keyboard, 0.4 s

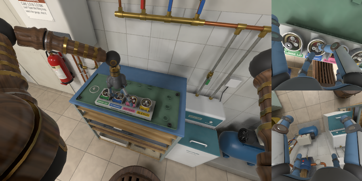R 820 449 153, 0 100 0, -25 0 97, 195, tips 0 -110 179, 109 0 179, 0 109 179, -109 0 179. L -121 619 518, 0 100 0, 75 0 67, 25, tips 0 22 179, 143 0 160, 0 -22 179, -139 0 163. Base. Camera 708, 0 75 66, 100 0 0

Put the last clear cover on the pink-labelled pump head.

L> a55 r24 w28 e7 x1 index 1 0 -1 ring -2 0 -1
